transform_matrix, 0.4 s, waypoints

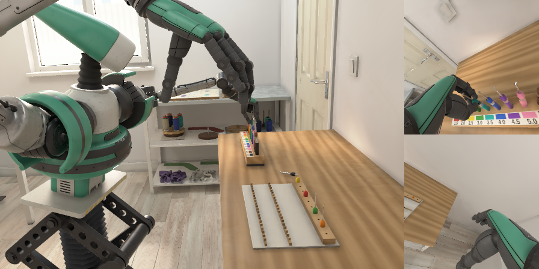R 482 -387 435, 0 0 -100, 100 0 0, 96, tips 15 -12 123, 21 106 124, 4 106 125, -13 107 122, -28 104 102. L 434 631 136, 8 3 -100, -84 -53 -9, 1, tips 16 -38 124, 24 -58 126, 6 -51 125, -10 -43 56, -22 -42 51. Base. Camera 603 -880 522, -24 93 -28, 97 24 -5
right matrix: -0.001 1.000 0.001 0.482 1.000 0.001 0.000 -0.387 0.000 0.001 -1.000 0.435; gripper: 0.096; thumb: 0.015 -0.012 0.123; index: 0.021 0.106 0.124; middle: 0.004 0.106 0.125; ring: -0.013 0.107 0.122; little: -0.028 0.104 0.102
left matrix: 0.533 -0.842 0.085 0.434 -0.846 -0.533 0.027 0.631 0.022 -0.086 -0.996 0.136; gripper: 0.001; thumb: 0.016 -0.038 0.124; index: 0.024 -0.058 0.126; middle: 0.006 -0.051 0.125; ring: -0.010 -0.043 0.056; little: -0.022 -0.042 0.051
base: 0.000 0.000 0.000

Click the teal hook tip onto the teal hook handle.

right matrix: 0.000 1.000 0.000 0.482 1.000 0.000 0.000 -0.387 0.000 0.000 -1.000 0.434
left matrix: 0.533 -0.842 0.083 0.436 -0.846 -0.532 0.027 0.632 0.021 -0.085 -0.996 0.127; gripper: 0.000; thumb: 0.018 -0.053 0.118; index: 0.021 -0.042 0.119; middle: 0.006 -0.051 0.126; ring: -0.011 -0.042 0.056
base: 0.000 -0.001 0.000
